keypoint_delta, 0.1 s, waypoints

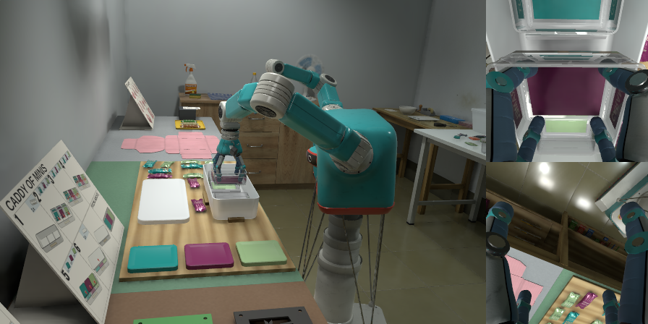R 151 330 1868, -1 100 0, -12 0 -99, 126, tips 0 -73 123, 72 0 123, 0 72 123, -72 0 123. L -26 441 1269, 0 100 0, -57 0 -82, 83, tips 0 49 124, 47 0 126, 0 -47 125, -48 0 125. Base. Camera 1323, 2 30 95, 100 -5 0

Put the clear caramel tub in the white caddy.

R498500500502499500502499500 L501556500476501464525501535t500533490i545500483m500453481r456500482 B501500500
